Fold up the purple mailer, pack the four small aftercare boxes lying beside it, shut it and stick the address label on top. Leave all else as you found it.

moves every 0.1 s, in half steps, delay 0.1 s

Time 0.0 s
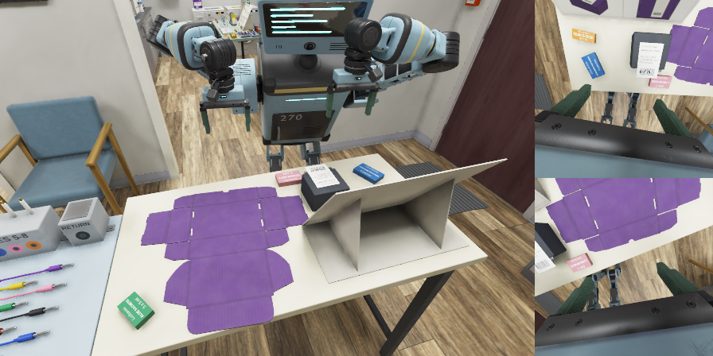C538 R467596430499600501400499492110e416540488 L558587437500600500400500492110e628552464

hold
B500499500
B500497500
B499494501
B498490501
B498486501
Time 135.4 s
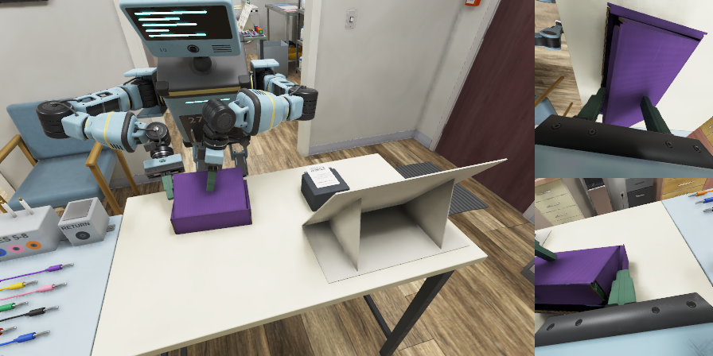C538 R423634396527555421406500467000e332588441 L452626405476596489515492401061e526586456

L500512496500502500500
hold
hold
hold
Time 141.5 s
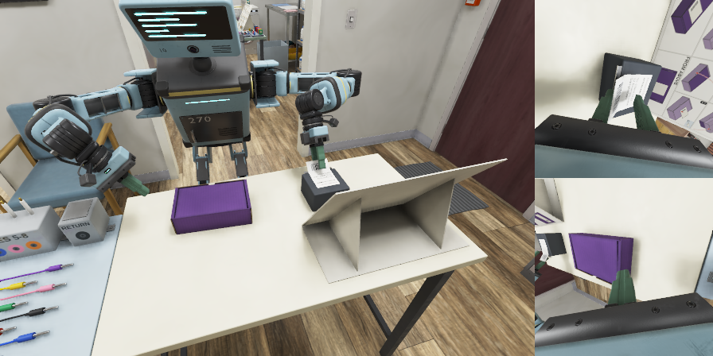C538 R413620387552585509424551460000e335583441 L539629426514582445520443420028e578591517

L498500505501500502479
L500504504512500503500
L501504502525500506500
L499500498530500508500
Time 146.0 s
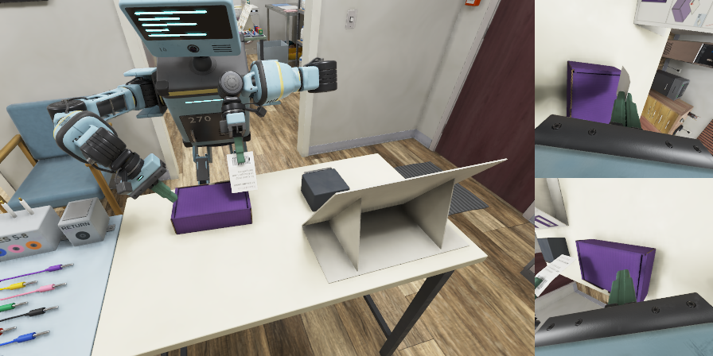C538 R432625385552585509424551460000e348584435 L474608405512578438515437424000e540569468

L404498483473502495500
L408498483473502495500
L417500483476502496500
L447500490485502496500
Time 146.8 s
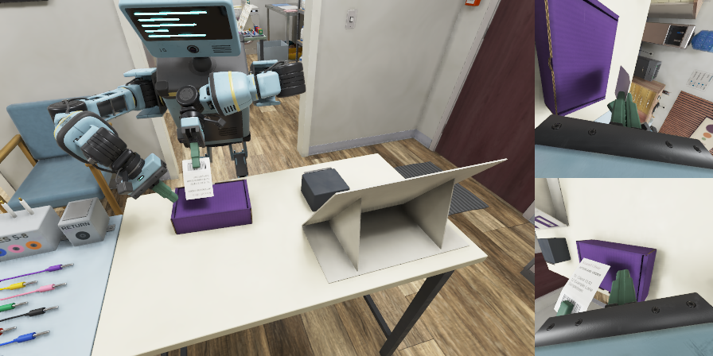C538 R432625385552585509424551460000e349584435 L446608400513557419509418443000e514567458

hold
hold
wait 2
R501498502
hold
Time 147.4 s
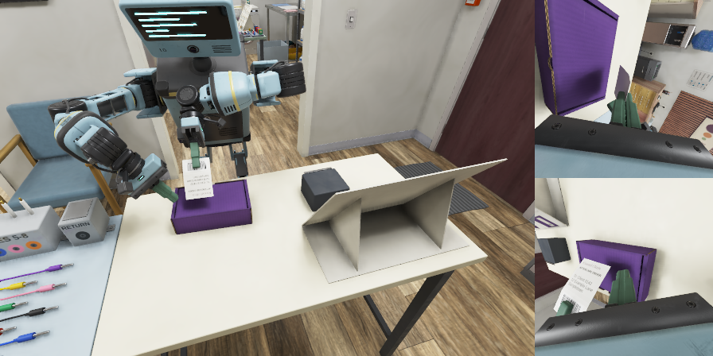C538 R432625385552585509424551460000e349584435 L446608400513558419509418443000e514567458

hold
hold
L506542499
L509578500
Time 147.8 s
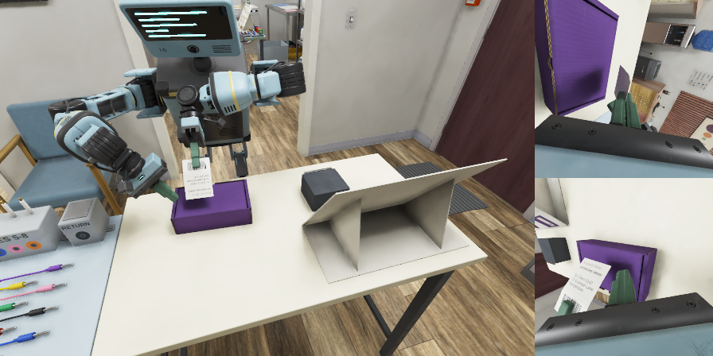C538 R432624386552585509424551460000e349584435 L446608400513558419509418443000e514567458

L506570504
R504500500 L501544511
R524504504 L496534515
R550508508e533496491 L498532514e489508496
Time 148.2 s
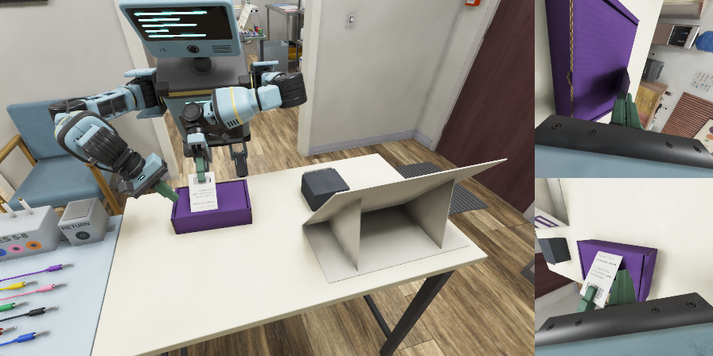C538 R432624386552585509424551460000e349584435 L447621401513557419509418443000e515574455

R562510511e540496490 L499532512
R562510511e541498490 L499530512
R553522509 L499528512
R545528508 L499522507
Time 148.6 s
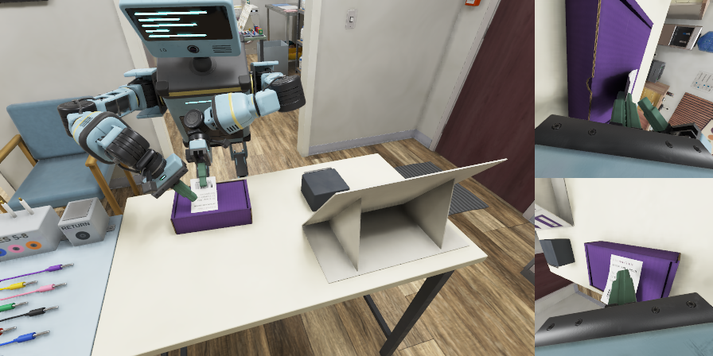C538 R446627388552585509424551460000e357584433 L446629404513558419509418443000e514577454

R529522504 L500514504
L499506503
R500502500
hold
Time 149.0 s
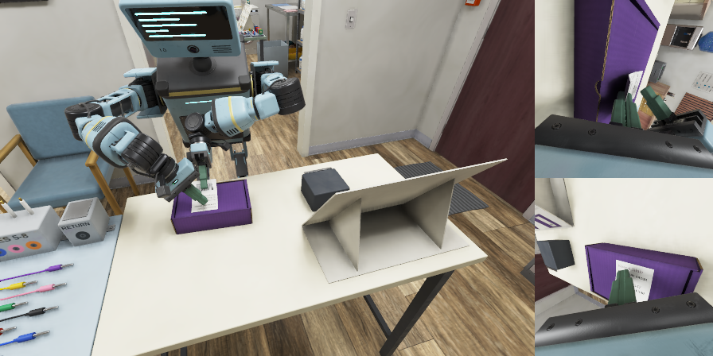C538 R451631389552585509424551460000e362586432 L446632405513558419509418443000e513578454

hold
hold
R500512500
R501522502
R501522502
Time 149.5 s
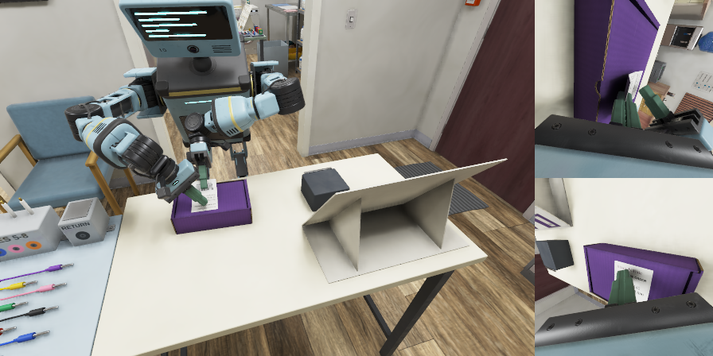C538 R451633389552585509424551460000e362586432 L446631405513558419509418443000e513578454

R500516500 L500500500500500500510
hold
hold
hold
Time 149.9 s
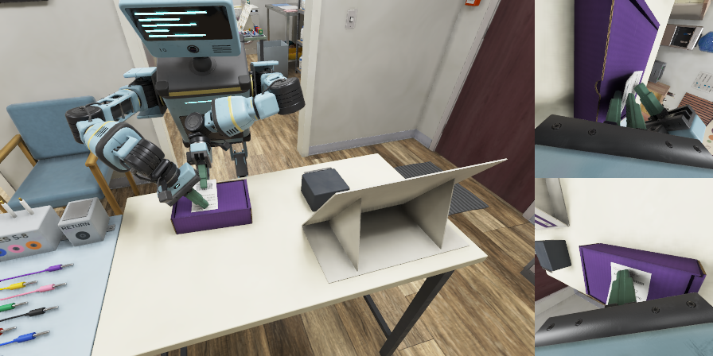C538 R451635389552585509424551460000e361588432 L446631405513558419509418443010e513578454

L501500502500500500504
L499494512
L496490524
L493492536
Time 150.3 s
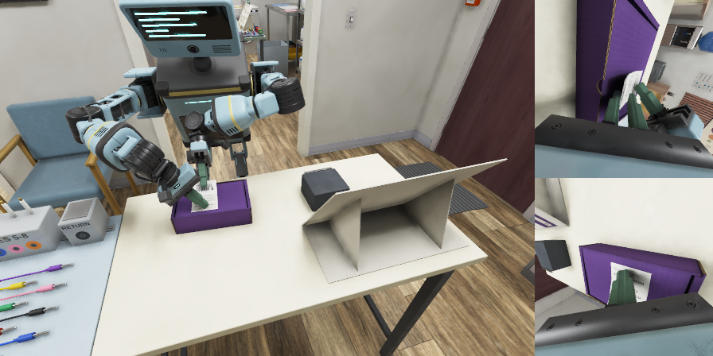C538 R451635389552585509424551460000e361588432 L446631407513557419509418443014e513578454

R498502501 L500494547500500500536
R498492505 L534488539504500500500
R496482515 L573482530512500501500
R495484537e472480506 L593480519514500502500
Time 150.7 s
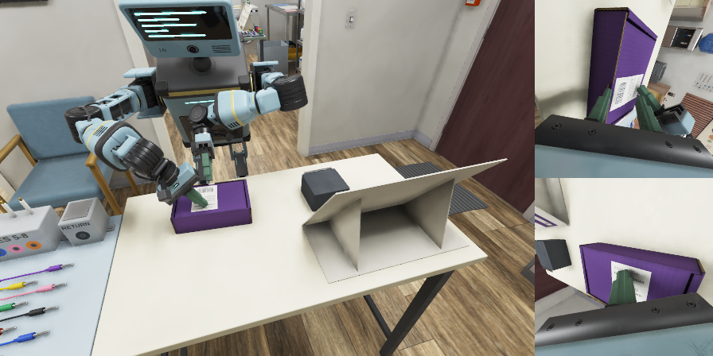C538 R450634390552585509424551460000e361588432 L450628416513559421509420441049e516576455

R493500552 L598482512512498503500
R492514539 L596482506512498501500
R494522516 L594482503513500500500e592488561
R500516504 L595482500514500502500
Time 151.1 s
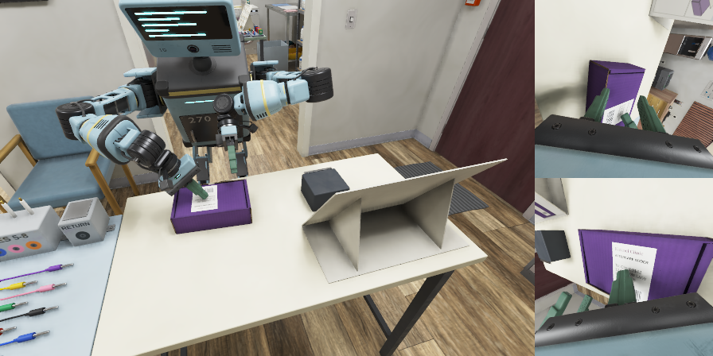C538 R449634398552585509424551460000e354586433 L472624418512567427511426434050e538574465

R501502502 L595482500514500502500
R501490506 L596482502514500502500
R499480516 L598480501512500501500
R495484536 L595480500512500501500e556504573
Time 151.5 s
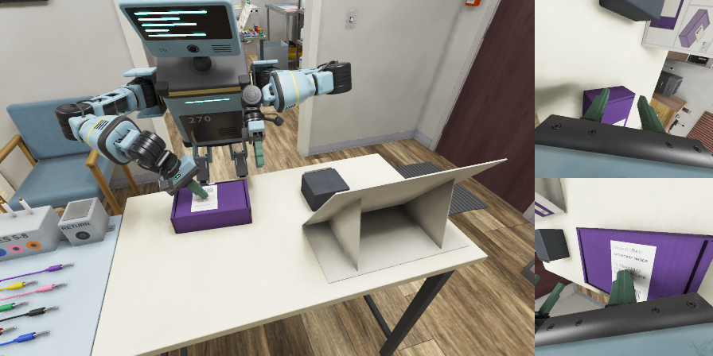C538 R449634399552585509424551460000e354586433 L490621418511574433512433427050e557574480

R491500551 L589482501512498501500e546504567
R492516539 L554488502507498501500e525504539
R497522517 L518496501503500501500
R499518503
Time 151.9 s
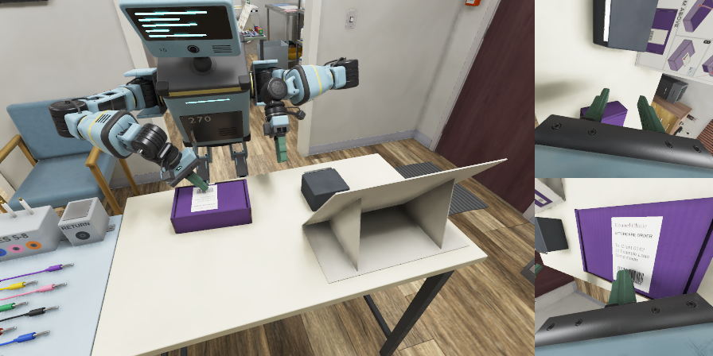C538 R447635408552585509424551460000e349584435 L508617419510579439513438422050e567575494

R500502500
R500482500
R495458498501500502540e500474504
R473440495500500500540e481470511
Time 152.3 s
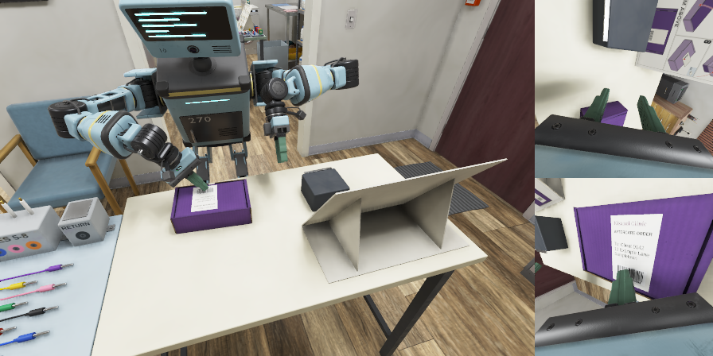C538 R447633408552585509424551460000e348585435 L508617418510579439513438422050e567575494

R446440494500500500540e458474519
R423458492500500500531e443486524
R412474490e436498528
R410484491e435506530
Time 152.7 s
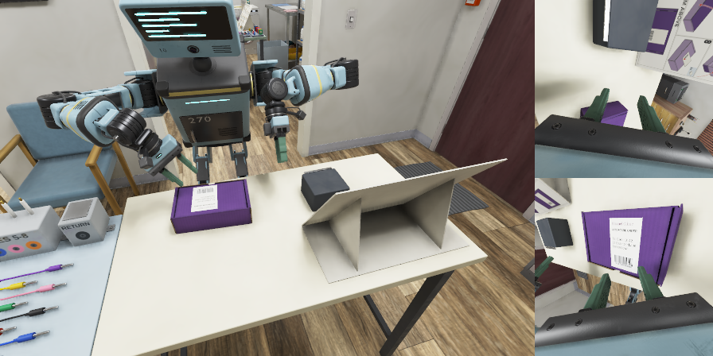C538 R434622406552585509424551460050e340579439 L508617419510579439513438422050e567575494

R411488493e439510531
R411490493e441508534
R418494494e449508533
R447496496e470504521
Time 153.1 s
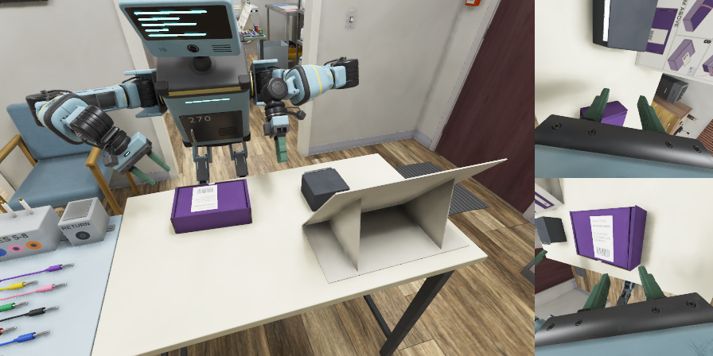C538 R415619404552585509424551460050e327581446 L507617419510579439513438422050e567575494

R481496498
R497500499
hold
hold
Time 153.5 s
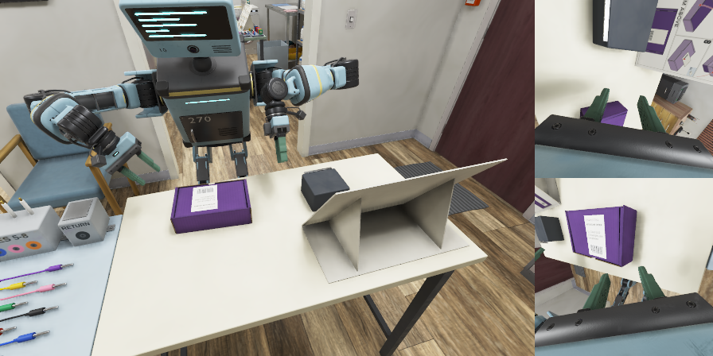C538 R410619404552585509424551460050e323582448 L508617419510579439513438422050e567575494

R500500500
hold
hold
hold
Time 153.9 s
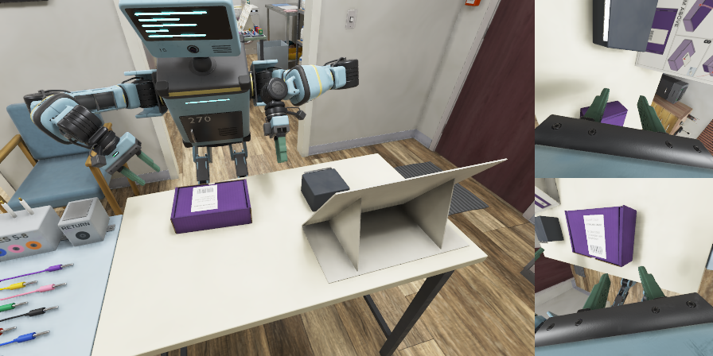C538 R410619404552585509424551460050e323582448 L507617419510579439513438422050e567575494

hold
hold
hold
hold
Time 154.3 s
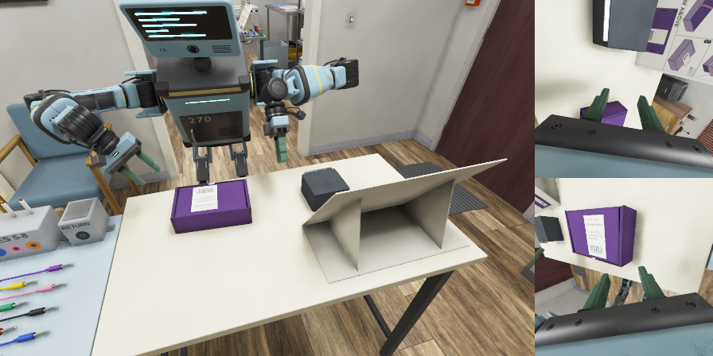C538 R410619404552585509424551460050e323582448 L508617419510579439513438422050e567575494

done
